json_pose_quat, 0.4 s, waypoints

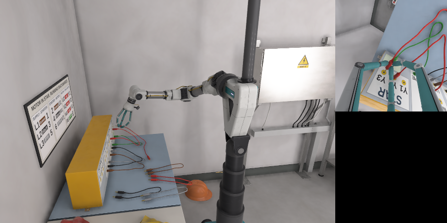R 670 -529 978, 46 1 -89, -2 100 0, 10, tips 0 -15 199, 8 5 198, -7 4 197. Base. Camera 477 1030 1675, -10 -93 -36, -99 11 -3
{"arm": {"position": [0.670, -0.529, 0.978], "rotation": [0.235, -0.010, 0.972, 0.001], "gripper": 0.010, "thumb": [0.000, -0.015, 0.199], "index": [0.008, 0.005, 0.198], "middle": [-0.007, 0.004, 0.197]}, "base": [0.000, 0.000, 0.000]}

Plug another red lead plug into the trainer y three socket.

{"arm": {"position": [0.686, -0.527, 0.976], "rotation": [0.201, -0.009, 0.980, 0.001], "gripper": 0.000, "thumb": [0.000, 0.000, 0.194], "index": [0.004, -0.007, 0.195], "middle": [-0.005, -0.006, 0.195]}, "base": [0.000, 0.000, -0.001]}
